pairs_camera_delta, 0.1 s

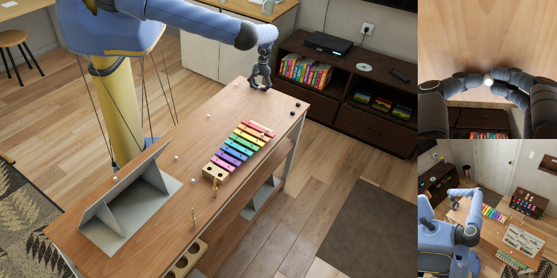R 304 -304 1934, -1 73 69, -79 -43 44, 11, tips 0 -18 159, 15 15 161, -15 16 160. Base. Camera 1131, 1 -72 -70

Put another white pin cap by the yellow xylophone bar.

position x=+0 y=+0 z=+0 grip=-8 thumb thumb_x=+0 thumb_y=+2 thumb_z=+0 index index_x=+0 index_y=-6 index_z=+0 middle middle_x=+0 middle_y=-5 middle_z=+0
